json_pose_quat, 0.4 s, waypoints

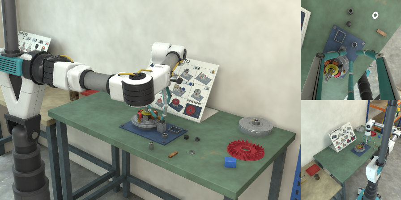R 363 -483 108, 1 0 -100, -99 16 -1, 35, tips 0 -24 200, 21 12 200, -21 12 199. Base. Camera -921 -1222 791, 79 49 -38, 53 -85 1
{"arm": {"position": [0.363, -0.483, 0.108], "rotation": [0.002, -0.648, 0.762, -0.004], "gripper": 0.035, "thumb": [0.000, -0.024, 0.200], "index": [0.021, 0.012, 0.200], "middle": [-0.021, 0.012, 0.199]}, "base": [0.000, 0.000, 0.000]}

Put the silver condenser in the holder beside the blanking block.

{"arm": {"position": [0.258, -0.506, 0.062], "rotation": [-0.001, -0.648, 0.762, -0.001], "thumb": [0.000, -0.023, 0.200], "middle": [-0.020, 0.012, 0.199]}}
